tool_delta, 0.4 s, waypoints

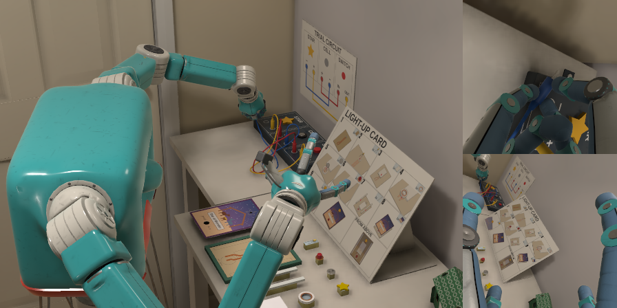R 123 728 1198, 30 11 95, 94 12 -31, 126, tips 0 -73 123, 72 0 123, 0 72 123, -72 0 123. L 56 1101 2177, 17 82 55, -7 -55 83, 0, tips 0 25 123, 10 0 127, 0 17 79, -9 0 126. Base. Camera 1159, -1 50 87, 100 2 0

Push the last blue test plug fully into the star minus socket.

R500500500 L496500502501500499500t500500500i489500495m500500501r512500494
